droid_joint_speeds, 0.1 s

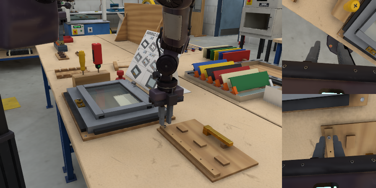R joints 80 88 -116 114 -57 -14 -128, 309 -400 46, 0 0 -100, 87 -49 0, 18. L joints 129 59 -124 127 -79 15 -27, 384 245 268, 0 1 -100, -1 -100 -1, 40. Torso joints 848. Base. Camera -361 -764 452, 76 53 -37, 57 -82 0

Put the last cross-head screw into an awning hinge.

[-0.06, -0.02, -0.03, -0.02, 0.10, -0.06, 0.02, 0.84, 0.00, 0.00, 0.00, 0.00, 0.00, 0.00, 0.00, 0.64, 0.000, 0.000, 0.000, 0.00]
